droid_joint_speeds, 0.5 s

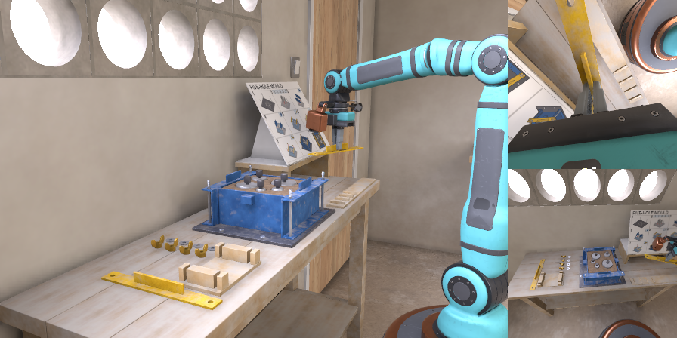R joints 37 -6 106 1 80 -96, 483 -320 151, 0 1 -100, -85 53 0, 6. Camera 304 1252 385, 29 -94 -20, -96 -30 -1

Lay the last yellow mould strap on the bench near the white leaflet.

[0.18, 0.14, 0.20, 0.00, -0.34, -0.75, 1.00]
